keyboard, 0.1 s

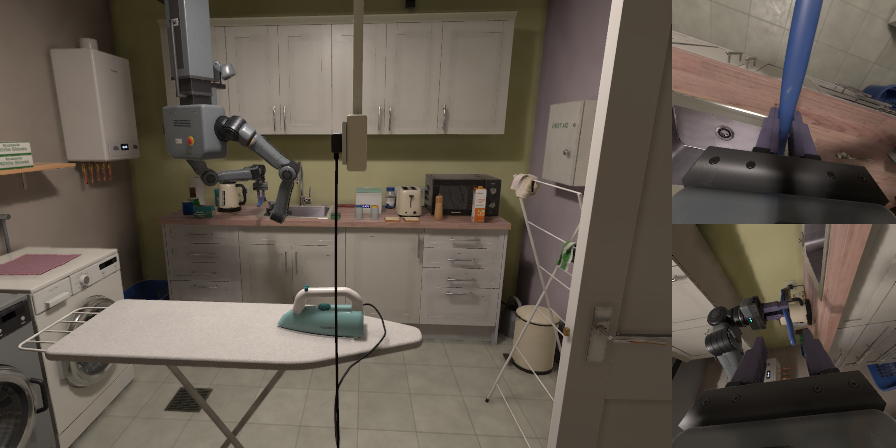R -415 459 2419, -40 -4 92, -1 100 4, 50. L -510 453 2621, 1 100 0, -100 1 -4, 18. Base. Camera 1497, 0 23 97, 100 0 0

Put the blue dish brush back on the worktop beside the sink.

L> a3 f2 w2 e4 x5
